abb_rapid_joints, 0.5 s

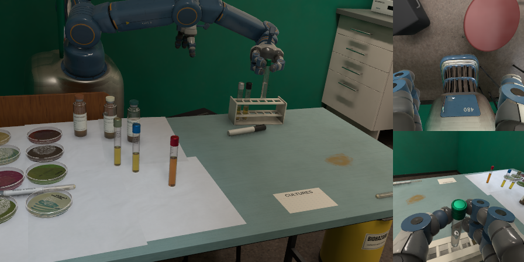R joints 13 65 7 45 86 -107 27, 549 -481 182, -41 -87 -27, -91 42 2, 10, tips 0 -18 115, 15 15 117, -16 15 117. L joints -34 39 -11 100 -14 51 125, 448 -7 125, 0 0 -100, 0 -100 0, 115, tips 0 72 116, 15 -71 117, -15 -71 117. Torso joints 69. Camera -113 -1577 513, 34 84 -41, 94 -34 8
T_ROB_R: MoveAbsJ [12.9,64.9,7.1,45.1,86.4,-106.5,27.2], vmax, fine, tool0;
T_ROB_R: g_MoveTo 10.3;
T_ROB_R: Set_thumb [0.0,-17.7,114.9];
T_ROB_R: Set_index [15.1,15.2,116.6];
T_ROB_R: Set_middle [-15.7,15.1,116.5];
T_ROB_L: MoveAbsJ [-34.4,38.9,-11.2,100.2,-14.3,51.0,125.1], vmax, fine, tool0;
T_ROB_L: g_MoveTo 114.6;
T_ROB_L: Set_thumb [0.0,72.0,115.6];
T_ROB_L: Set_index [15.2,-70.7,117.3];
T_ROB_L: Set_middle [-15.2,-70.7,117.3];
Set_torso [69.5];

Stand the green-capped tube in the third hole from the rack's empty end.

T_ROB_R: MoveAbsJ [13.6,65.3,7.7,45.8,87.1,-105.9,27.9], vmax, fine, tool0;
T_ROB_R: g_MoveTo 0.0;
T_ROB_R: Set_thumb [0.0,-1.2,103.4];
T_ROB_R: Set_index [14.3,2.2,109.4];
T_ROB_R: Set_middle [-13.9,1.3,107.8];
